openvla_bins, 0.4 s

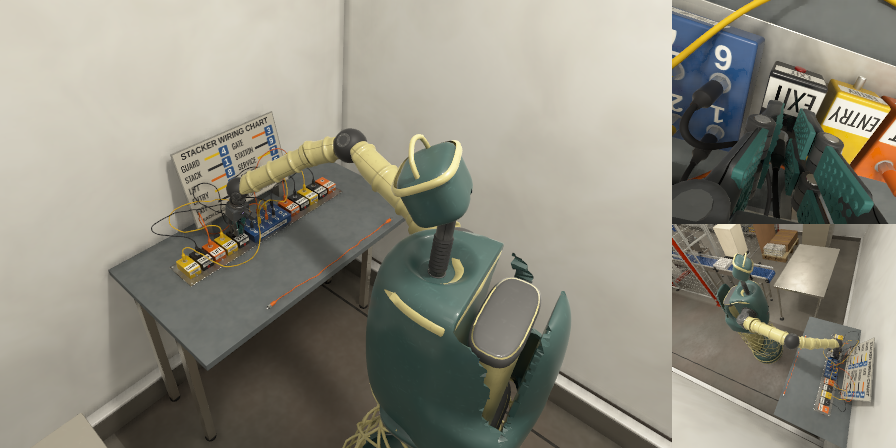R -407 21 2010, -17 67 73, -67 46 -58, 14. Base. Camera 2212, 1 -78 -63

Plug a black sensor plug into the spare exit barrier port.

128 124 124 129 128 128 65 128 128 128
